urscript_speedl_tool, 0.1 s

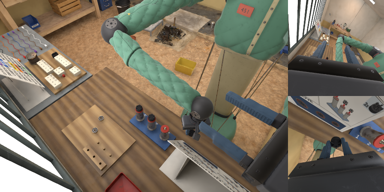R 188 770 369, 0 100 1, -100 0 -1, 33. L 113 251 152, -65 10 75, 71 -26 65, 60. Base. Camera 888, -4 79 61, 100 5 0

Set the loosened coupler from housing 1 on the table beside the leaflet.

speedl(in_tool([0.009, -0.146, 0.179, 0.00, 0.05, 0.56]), a=5) # right
rq_move(253) # right
speedl(in_tool([0.001, 0.006, -0.003, 0.00, 0.00, 0.00]), a=5) # left
rq_move(116) # left
set_base([0.000, 0.000, 0.00])
